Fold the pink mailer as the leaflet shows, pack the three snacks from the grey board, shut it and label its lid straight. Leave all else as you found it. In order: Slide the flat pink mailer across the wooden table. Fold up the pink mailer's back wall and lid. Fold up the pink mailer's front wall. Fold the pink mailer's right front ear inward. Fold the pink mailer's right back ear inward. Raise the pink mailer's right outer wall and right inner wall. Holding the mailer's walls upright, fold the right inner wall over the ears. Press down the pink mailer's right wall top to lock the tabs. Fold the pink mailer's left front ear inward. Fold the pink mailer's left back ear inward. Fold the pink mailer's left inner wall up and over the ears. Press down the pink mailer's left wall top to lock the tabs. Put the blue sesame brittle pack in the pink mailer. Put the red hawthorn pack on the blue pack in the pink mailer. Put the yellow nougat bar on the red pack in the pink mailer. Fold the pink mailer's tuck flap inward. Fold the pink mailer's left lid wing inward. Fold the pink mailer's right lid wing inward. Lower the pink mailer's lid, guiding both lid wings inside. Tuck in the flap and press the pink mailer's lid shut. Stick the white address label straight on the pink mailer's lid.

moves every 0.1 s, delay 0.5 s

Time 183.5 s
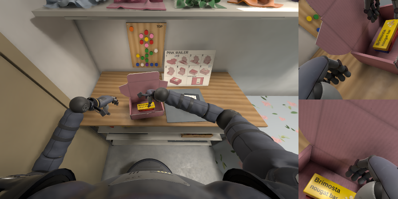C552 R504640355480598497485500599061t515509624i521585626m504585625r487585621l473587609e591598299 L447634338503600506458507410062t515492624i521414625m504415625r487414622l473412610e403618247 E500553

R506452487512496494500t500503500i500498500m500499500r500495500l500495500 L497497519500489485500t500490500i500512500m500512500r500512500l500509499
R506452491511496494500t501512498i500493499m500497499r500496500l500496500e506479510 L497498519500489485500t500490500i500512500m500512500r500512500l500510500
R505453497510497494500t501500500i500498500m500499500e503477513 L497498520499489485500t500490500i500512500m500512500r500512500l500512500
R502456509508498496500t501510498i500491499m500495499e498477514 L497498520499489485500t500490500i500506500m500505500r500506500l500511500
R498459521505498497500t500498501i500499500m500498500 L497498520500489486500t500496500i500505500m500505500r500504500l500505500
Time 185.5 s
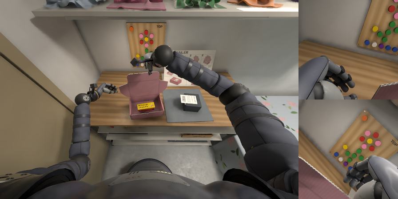C552 R505587372494597525474474593030t515524624i521569625m504570626r487571621l473572609e587573313 L445630376575557535538506408010t515466624i521440625m504440625r487440622l473438609e430627260 E500553

hold
hold
hold
R500511502
R499523505
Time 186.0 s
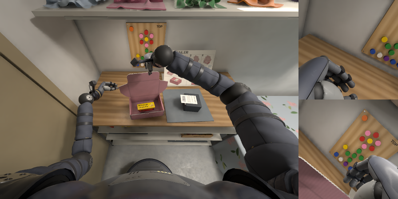C552 R505587372494597525474474593030t515524624i521569625m504570626r487571621l473572609e588572313 L445629381578547542547500412010t515466624i521440625m504440625r487440622l473438609e431627262 E500553

R499528507
R498525506500500501500
R499515503
R500505501
R500500500500500500500
hold
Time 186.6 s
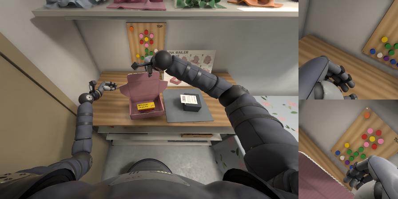C552 R504594374494597525474474593030t515524624i521569625m504570626r487571621l473572609e587576312 L445629381578547542547500412010t515466624i521440625m504440625r487440622l473438609e431627262 E500553

hold
hold
Rt500505500i500496500m500494499r500495500l500496500
hold
Rm500494500l500495500
Rt500504500i500496500m500495500r500495500l500495500
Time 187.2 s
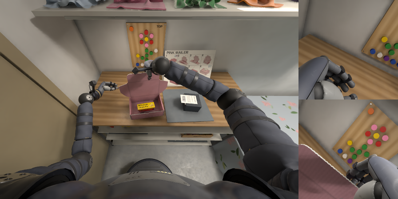C552 R504599375493597525474474593030t515524624i521569625m504570626r487570621l473572609e587579311 L445629381578547541547500412010t515466624i521440625m504440625r487440622l473438609e431627262 E500553

Rt500504500m500496500l500495500
Ri500496500m500495500r500495500l500495500
Rt500504500i500496500m500495500r500495500l500495500
Rt500504500i500496500m500495500r500495500l500495500
Rt500504500i500496500m500495500r500495500l500495500
Rt500504500i500496500m500495500r500495500l500495500
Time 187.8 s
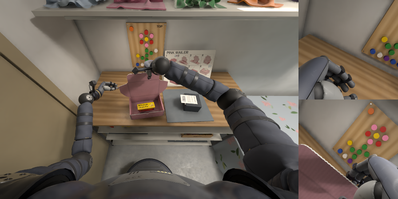C552 R504598375493597525474474593018t515530624i521564625m504562625r487564621l473566609e587579311 L445629381578547541547500412010t515466624i521440625m504440625r487440622l473438609e431627262 E500553

Rt500504500i500496500m500495500r500495500l499495500
Rt500504500i500496500m500496500r500495500l500495500
Rt500504500i500496500m500499500
Rt500499500i500495500
Rt500505498i500498499m500497498r500496500l500496500
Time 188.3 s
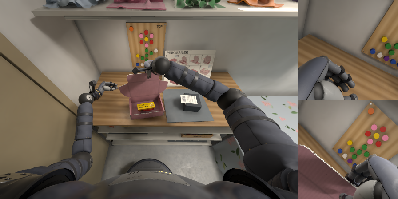C552 R504598375493597525474474593006t515536624i521558625m504555625r487557621l473559609e587579311 L445629381578547541547500412010t515466624i521440625m504440625r487440622l473438609e431627262 E500553

Rt501516494i499493497m500494497
Rt503527488i499489494m501492496
Rt503529487i499487494m501492496r501495498l500498499
R501501498504500501500r501494497l501498499
R502503493511500503500
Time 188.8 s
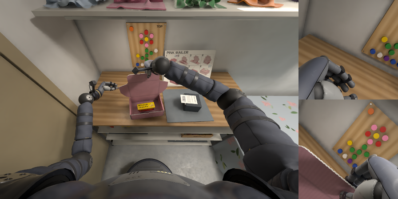C552 R504598375493597525474474593001t515537625i521554626m504553626r487551622l473553609e587579311 L445629381578547542547500412010t515466624i521440625m504440625r487440622l473438609e431627262 E500553

R502504489516501505500
R502505488518501506500e515519484
R502506489519501506500
R502506490519500506500
R502507490518500506500
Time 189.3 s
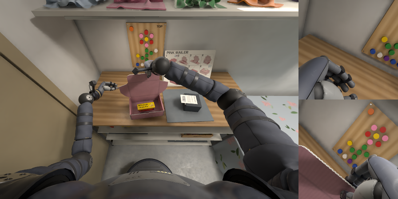C552 R504599375492595529474470592000t515540624i521553625m504551625r487550622l472551609e589581309 L445629381578547541547500412010t515466624i521440625m504440625r487440622l473438609e431627262 E500553

R502508491518501506500
R502509491518501506500e505524480
R501510492519501506500e503523480
R501511494519501506500
R502512495519501506500
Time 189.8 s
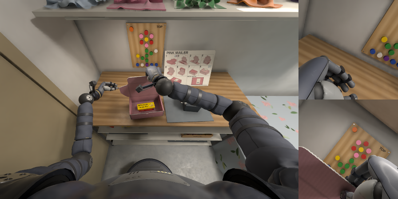C552 R505600370484579559478439576000t515540624i521553625m504551625r487550622l472552610e596592300 L445629381578547541547500412010t515466624i521440625m504440625r487440622l473438609e431627262 E500553

R502515496519501507500t502526488r502494497l502496498
R501520498519500507500
R500526504518500506500e488515490
R499535512517500506500e481512499
R498532514513500505500t502524489i499485493r502492496l500498499
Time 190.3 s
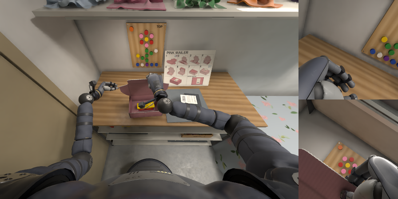C552 R505601366478553582485415551000t515540624i521555625m504552625r487550622l472552610e598603290 L445629381578547542547500412010t515466624i521440625m504440625r487440622l473438609e431627262 E500553

R498520509506499503500
R499510503t504526488i499488495l499501500
hold
hold
hold
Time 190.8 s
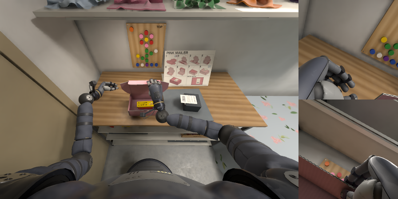C552 R505610368475521595494402520000t515540624i521553625m504553626r487552623l474550609e591610287 L445629381578547542547500412010t515466624i521440625m504440625r487440622l473438609e431627263 E500553

R499502500493499499500t502514495i499494498m500495498r501495498
R499496498488499498500t500499500i500499500m500499500r500499500
R500493496486499498500t500498500i500501500m500502500r500502500l500501500
R500491496487500498500t500497500i500503500m500503500r500503500l500503500
R500489496488500497500t500497500i500504500m500504500r500504500l500505500
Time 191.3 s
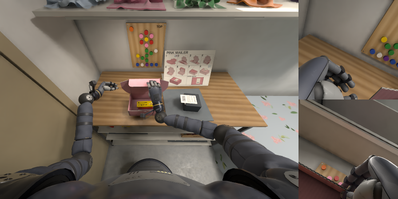C552 R505612369475516595495401515000t515540624i521553625m504553626r487552623l473551609e590611287 L445629381578547542547500412010t515466624i521440625m504440625r487440622l473438609e431627263 E500553

R500488496488499497500t500493500i500509500m500508500r500509499l499512500
R500487496488499497500t500485500i500512499m501515500r500518500l499517501
R501486493489500497500t500479500i500527498m500521499r501520500l499522501
R506481479493500498500i500521499m500516499r501514500e511491501
R509479465496500499500i500511501m500510500r500510499l501512500e516494494
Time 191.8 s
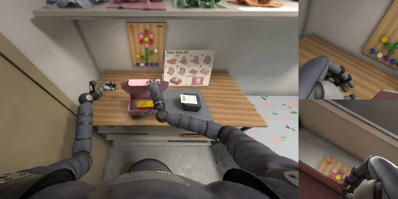C552 R505608367476534591491406533004t515537624i521556625m504556626r487555623l473552609e595609285 L445629381578547541547500412010t515466624i521440625m504440625r487440622l473438609e431627262 E500553

R508488463492501498500i500500501m500504500l501507499e510497494
R503500470486502497500t501498500e501499500
R499509480483502496500i500498500
R496514487482502496500l500501500
R496517491481502496500
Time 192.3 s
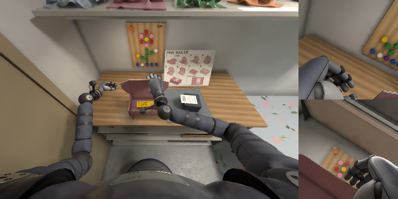C552 R507601360477551583487414549049t514516625i521583624m504578625r488576622l472577610e601605285 L445629381578547541547500412010t515466624i521440625m504440625r487440622l473438609e431627262 E500553

R496517491481502496500
R496516490482502496500
R496516491482501496500e487499510
R496517492482501496500e487498510
R496517492482502496500e485500508
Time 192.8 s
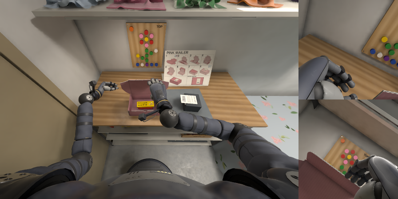C552 R508604346483573566484431571052t515513625i521580625m504580625r487580622l473583609e598606287 L445629381578547541547500412010t515466624i521440625m504440625r487440622l473438609e431627262 E500553

R496517491482502496500e484502506
R496518491482502496500e484502506
R495519491482502496500
R493522491482502496500
R488528492483501496500
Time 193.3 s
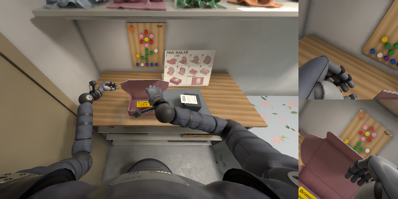C552 R506614341490592538483461590052t515513625i521580625m504580625r487580622l473583609e591606291 L445629381578547541547500412010t515466624i521440625m504440625r487440622l473438609e431627262 E500553

R482535493485501496500
R476540495490501498500
R474540498495501499500
R483525500e488504497
hold
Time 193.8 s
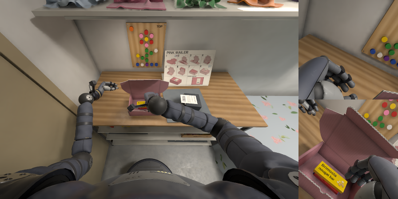C552 R503625334498600505484494599052t515513625i521580625m504580625r487580622l473583609e581608293 L445629381578547542547500412010t515466624i521440625m504440625r487440622l473438609e431627262 E500553

R500500500
hold
hold
hold
R493517507501505500500
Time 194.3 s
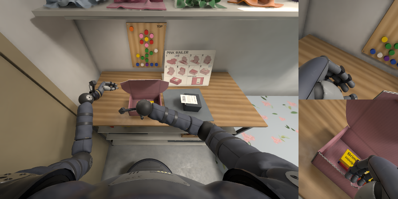C552 R493643332501600492486508599052t515513625i521580625m504580625r487580622l473583609e573612292 L445629381578547542547500412010t515466624i521440625m504440625r487440622l473438609e431627262 E500553

R487534514501510500500 L502500502
R487541511499509500500 L510499516500505500500
R491540508499506500500 L518499531500510500500
R495528506 L524498528500509500500
R499521502 L526499514500505500500e502494516
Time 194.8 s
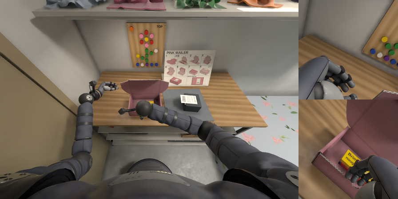C552 R492643333501600493486507599052t515513625i521580625m504580625r487580622l473583609e571612291 L445629381578547541547500412010t515466624i521440625m504440625r487440622l473438609e431627262 E500553

R501510498 L518498498e496499500
R501504498 L505498487501501500500e491503488
L497502469500502500500
L496504456500504500500
L502504458500506499500
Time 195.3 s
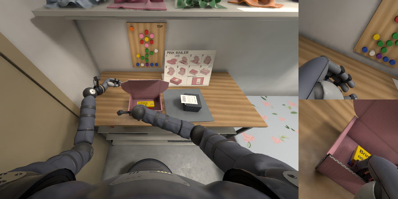C552 R488661337500600493498507600052t515513625i521580625m504580625r487581622l473583609e564616287 L454629389582547532537500407010t515466624i521440625m504440625r487440622l473438609e431623273 E500553

L507503469500507499500
L513502479500507500500t500503501
Rm500501501 L518502485500507500500t500504501
Rm500502501 L523499490500505500500t500506501
L526497495499501500500
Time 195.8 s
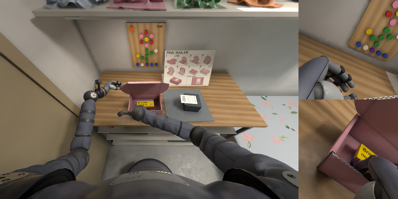C552 R487662338499600495498505600052t515513625i521580625m504579625r487581622l473583609e565616287 L456629376583547529533500405008t515464624i521440625m504440625r487440622l473438609e425626259 E500553

Ri500502501 L526497499499493500500t500507501
L524498502500486500500t501506501e530509490
Rm500503501 L521497504500483500500e529508490
R501504499 L518497506500485500500t500499500i500501500e526505494
L511499505500491500500t500497500e517503498
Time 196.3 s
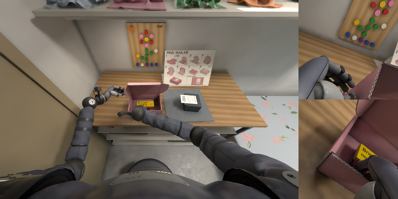C552 R487662338499600495498505600051t515513625i521579625m504579625r487581622l473583609e565616287 L465629366586547520523500403007t515463624i521440625m504440625r487440622l473438609e427628255 E500553

Le507501500
hold
Ri501501500
Rm500502500
Rt500505500i501496500m500496500r500496500l500495500 L499500502500501500500t500504500i501495500m500496500r500496500l500496500
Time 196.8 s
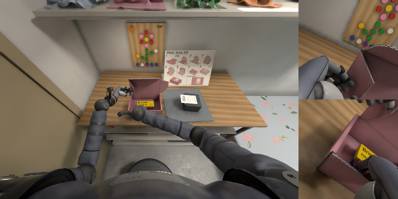C552 R487662338499600495498505600052t515513625i521580626m504580626r487581622l473583609e564616288 L475628368579547539545500410013t515468625i521441625m504440625r487440622l473438609e439631251 E500553

Rt500512500i500488500m500488500r500488500l500487500 L493502500500507500500t500512500i501486500m500488500r500491500l500491500e469494504
Rt500512500i500488500r500488500l500487500 L486503497500513500500t500520500i500477499m500484500r500485500l499483500e448488507
Rt500511500i500487500m500487500r500488500l500488500 L481504496500516500500i500477499m500486500l500485500
R501501498t500511500i500484499m500488500r500489500l500493500 L479503497500516500500i500478498m500490500r500489500l500489500
R502483498t500509500m500494500r500495500l500495500e501494508 L471499506500512500500i500486499m500494500r500493500l500495500
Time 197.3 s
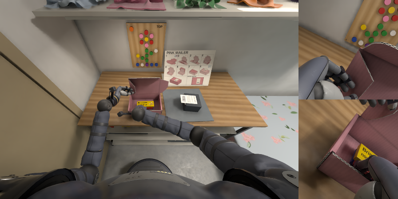C552 R487662338499600495498505600051t515514625i521580626m504580625r487580622l473582609e564616288 L475628369579547540545500411011t515467625i521441625m504440625r487439622l473437609e439631251 E500553

R502461501t500504499m500500499r500500499l500495500e500489514 L463496511500507500500i500500501
R502449503500501501500i500499499m500498499r500499500e500487515 L461495496i500508502
R505450502500501502500t500505498i500497499m500496499r500499500 L466498475500501502500i500510502
R519460502501502507500t501514496i499493498m500493499r500499500 L482499465498502508500
R534472502502504512500t500501500i499500500m500500499r500497500 L500497468497503514500
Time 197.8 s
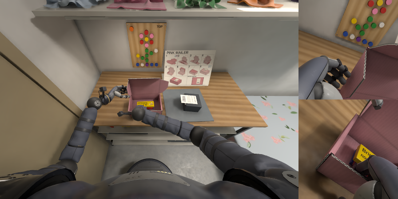C552 R488659338500600494498506600016t515531625i521562626m504562626r487563622l473565609e565615288 L465629367586547519522500402055t515486625i521411623m504421625r487422622l472418610e414623256 E500553

R544484504503505516500t501509497i500495498m500498499 L514498475497503517500
R545491504503506517500t499493503i501504502m500501501 L520498481497503517500
R544493503503506516500t500502500i500499500m500498500e553502471 L521498483497504517500
R542492502504505516500t501509497i499495499m500497499e552497469 L520498482497504518500
R543492503504505517500t500496501i500502500m500501500e550495465 L520498482497503518500
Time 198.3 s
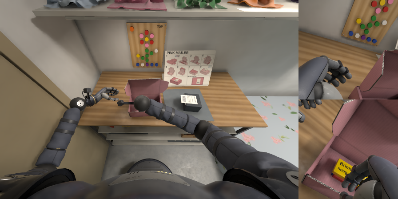C552 R495636340489599496501504600001t516541622i520556624m504558624r487562622l473562609e574612291 L452628357581557514517500401052t515487625i521420626m504420625r487420622l472418610e403617249 E500553

R543493504503506517500m500502501e547492463 L521498483497503517500
R543494508503506516500t499491503 L523500484497504517500
R541495513504505516500 L526501484497504518500
R538497522504505516500 L531504486497503517500
R535499531503505516500 L537508490497503517500
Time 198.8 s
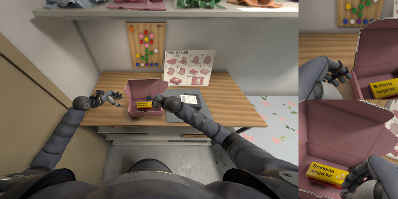C552 R517631341459591505511499599000t516543622i520555624m504557624r487560622l473562609e601613275 L461628346559581506511500401052t515487625i521420626m504420625r487420622l472418610e401616251 E500553

R532500539503505516500 L544513495497503516500
R529501543503505515500 L548516500497503514500
R527502544503505514500e502493511 L550517502498503512500
R525502543503505513500e501492516 L550518502498502511500
R523501544503505513500e498491521 L550518501498502511500e544499527
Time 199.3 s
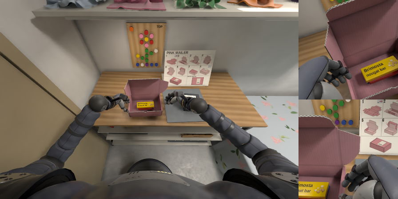C552 R538628351435574515521498598011t515534625i521560625m504559625r487560622l473562609e618606261 L476630338530595499506497400052t515487625i521420626m504420625r487420622l472418610e410619263 E500553

R518501545503504512500 L547517501498502511500e541495525
R503501546502503508500 L529510502499502507500
R489500543501502504500 L510504501
R486499526
R492499508
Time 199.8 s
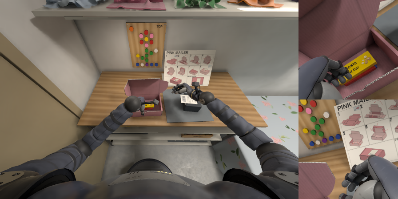C552 R551628375420554525530499595011t515534625i521560625m504559625r487560622l473562609e619601268 L501640338507600494503494400052t515487625i521420626m504420625r487420622l472418610e434621278 E500553

hold
hold
R500501500
hold
L498500501
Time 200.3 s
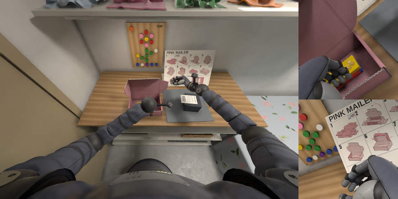C552 R550628392417547529532500595011t515534625i521560625m504559625r487560622l473562609e612600280 L509643338500600493501493400052t515487625i521420626m504420625r487420622l472418610e442620281 E500553

hold
L500500500
L500501500
hold
hold
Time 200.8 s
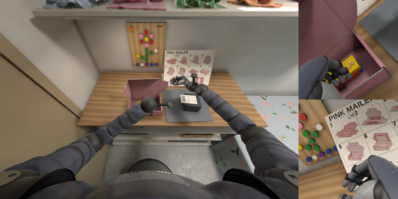C552 R550628392417547529533500595011t515534625i521560625m504559625r487560622l473562609e612600280 L508643338500600493501493400052t515487625i521420626m504420625r487420622l472418610e441620281 E500553

L501519498500499500500
R498500500 L503537496
R487502502 L502538496500499501500
R474504505 L501530497
R471504504 L500524499
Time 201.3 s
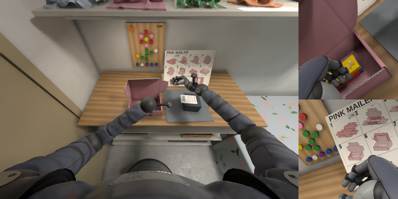C552 R550628392417547529533500595011t515534625i521560625m504559625r487560622l473562609e612600280 L508643339500600493501493400052t515487625i521420626m504420625r487420622l472418610e441620281 E500553

R475501501 L499519500
R486500494 L500510500
R496500487 Li500499500
R503500480500499500500
R504499476500498500500
